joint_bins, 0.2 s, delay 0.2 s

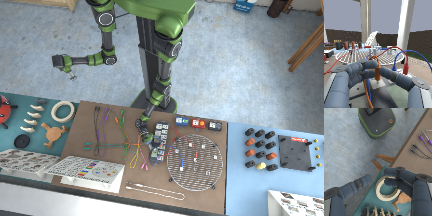R joints 36 3 110 -30 -112 -112, 366 -453 1017, 1 25 -97, 46 86 23, 23, tips 0 -20 130, 12 20 131, -12 19 130. L joints -7 2 51 -111 -65 -143, 450 407 920, -1 100 6, 100 1 -6, 3, tips 0 10 126, 12 -9 129, -12 -11 131. Torso joints 778. Base. Camera 747 604 2389, -35 -22 -91, -53 85 0

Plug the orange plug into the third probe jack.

128 128 128 128 128 128 46 128 128 128 128 128 128 128 128 128 128 129 124 127 127 130 0 128 128 128 128 128 128 128 128 128 128 128 128 128
